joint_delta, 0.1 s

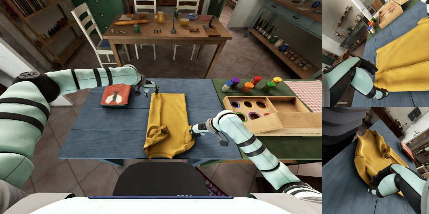R joints 6 41 -19 123 86 -93 -9, 331 -187 821, -2 -10 -99, 27 96 -10, 6, tips 13 30 105, 18 49 105, 4 48 105. L joints 80 44 -85 84 99 -41 5, 556 61 902, 1 0 -100, -50 87 0, 52, tips 12 -7 104, 18 -71 106, 3 -71 106. Torso joints 277. Base. Head 0 50. Camera 125 9 1394, 56 0 -83, 0 -100 1

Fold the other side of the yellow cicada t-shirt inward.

R498496498497494504496500t500500500i500500500m500500500 Lt500500500 B500500500 E500500
